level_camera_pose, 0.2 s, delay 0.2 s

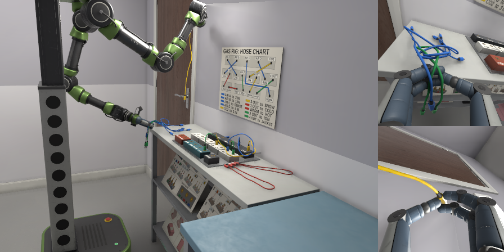R 42 -216 1872, -9 -25 96, -35 -90 -27, 0, tips 0 -8 130, 12 12 132, -12 0 128. L -202 444 1738, 89 40 22, 32 -19 -93, 0, tips 0 4 129, 12 -2 131, -12 -3 130. Base. Camera 1334, 1 24 97, 100 -3 0
R510446718491475596465410473000t500500500i500500500m500500500 L449611684589540522532481407000t500500500i500500500m500500500 B500500500

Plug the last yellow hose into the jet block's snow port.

Rt500505498i500484489m500499499 Lt500494496i500506497m500505497
